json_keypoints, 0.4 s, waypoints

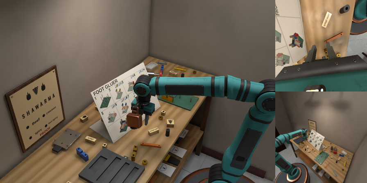R 505 116 128, -1 0 -100, -100 -8 1, 33. Base. Camera -11 1096 1110, 40 -71 -58, -87 -50 2
{"arm": {"points": [505.8, 116.0, 248.1, 531.7, 118.2, 127.9, 478.7, 113.7, 128.2]}, "base": [0.0, 0.0, 0.000]}

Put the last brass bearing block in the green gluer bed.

{"arm": {"points": [503.8, 115.0, 249.7, 529.8, 117.4, 129.6, 476.8, 112.9, 129.8]}, "base": [15.3, 14.2, -0.016]}
